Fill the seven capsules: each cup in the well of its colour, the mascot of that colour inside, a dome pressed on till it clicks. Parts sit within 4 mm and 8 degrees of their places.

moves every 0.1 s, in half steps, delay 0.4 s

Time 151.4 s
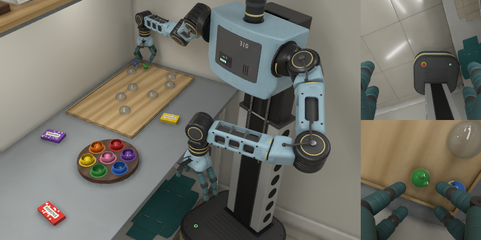C536 R461748721500600500400500509036t518474631i519526631m481526631r481474631e509683662 L520727478500600500436500577112t519566631i519434631m481434631r481566631e593673454

hold
hold
Rt500511500i500495500m500495500r500505500
hold
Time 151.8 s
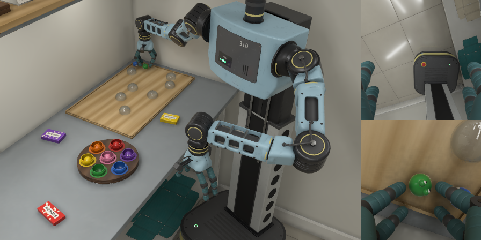C536 R461753721500600500400500509036t518474631i519526631m481526631r481474631e507683661 L520727478500600500436500577112t519566631i519434631m481434631r481566631e593673454

Rt500505500i500495500m500495500r500505500
Ri500499500m500495500r500506500
Rt500499500m500495500r500505500
Rt500502499i500497499m500499499r500502499
Rt500506498i500492498m500495498r500505498
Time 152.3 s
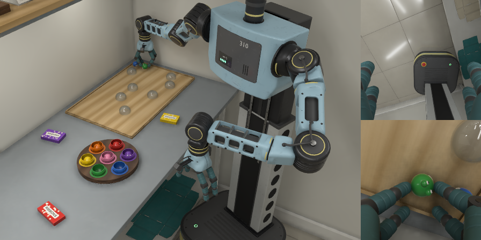C536 R461753721500600500400500509025t518482631i519523632m481521631r481478631e507683661 L520727478500600500436500577112t519566631i519434631m481434631r481566631e593673454

Rt500507498i500490497m500494497r500506497
R503490500m500494498
R503476500
R503462500
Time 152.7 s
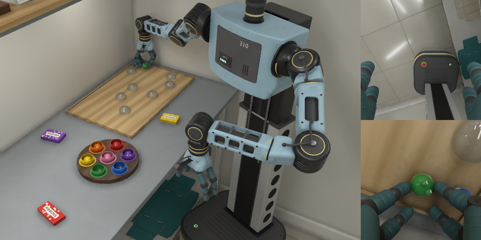C536 R461753721500600500400500509025t518481631i519522631m481518630r481483631e507683661 L520727478500600500436500577112t519566631i519434631m481434631r481566631e593673454

R503450500r500501500
R501452491500498500500
R498460479500492500500
R495476455500488500500
